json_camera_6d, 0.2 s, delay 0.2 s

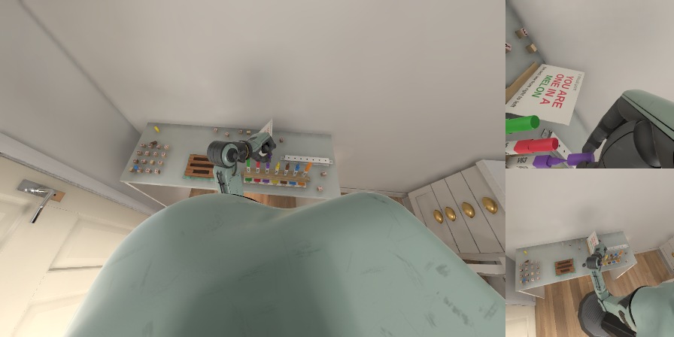R 66 -50 693, 58 44 68, 27 -90 36, 1, tips 20 42 148, 21 70 150, 8 54 75, -13 51 67. Base. Head -33 62. Camera 775, 0 -47 -88
{"arm": {"position": [0.066, -0.050, 0.693], "rotation": [-0.772, 0.024, 0.635, 0.266, -0.895, 0.357], "gripper": 0.001, "thumb": [0.020, 0.042, 0.148], "index": [0.021, 0.070, 0.150], "middle": [0.008, 0.054, 0.075], "ring": [-0.013, 0.051, 0.067]}, "base": [0.000, 0.000, 0.000], "head": [-0.576, 1.084]}

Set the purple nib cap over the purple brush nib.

{"arm": {"position": [0.066, -0.047, 0.695], "rotation": [-0.769, 0.018, 0.640, 0.272, -0.896, 0.352], "gripper": 0.000, "thumb": [0.021, 0.053, 0.145], "index": [0.023, 0.059, 0.146], "middle": [0.008, 0.054, 0.076], "ring": [-0.013, 0.050, 0.068]}, "base": [0.000, 0.000, 0.000], "head": [-0.575, 1.084]}
